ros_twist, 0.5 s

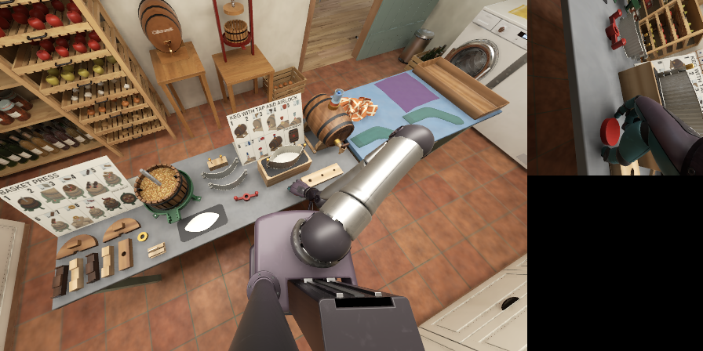R 355 -40 14, 37 -20 -91, 47 88 0, 38, tips 14 10 124, 15 84 125, 7 44 75, -10 40 66, -21 39 59. Base. Camera 5 151 912, 45 -1 -89, -2 -100 0

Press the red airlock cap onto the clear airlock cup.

twist: {linear: {x: 0.000, y: 0.001, z: 0.000}, angular: {x: 0.01, y: 0.01, z: 0.00}}
gripper: {position: 0.026}
thumb: {thumb_x: 0.000, thumb_y: 0.009, thumb_z: 0.000}
index: {index_x: -0.002, index_y: -0.015, index_z: 0.000}
middle: {middle_x: 0.000, middle_y: 0.000, middle_z: 0.000}
ring: {ring_x: 0.000, ring_y: 0.000, ring_z: 0.000}
little: {little_x: 0.000, little_y: 0.000, little_z: 0.000}
cmd_vel: {linear: {x: 0.000, y: 0.000}, angular: {z: 0.000}}
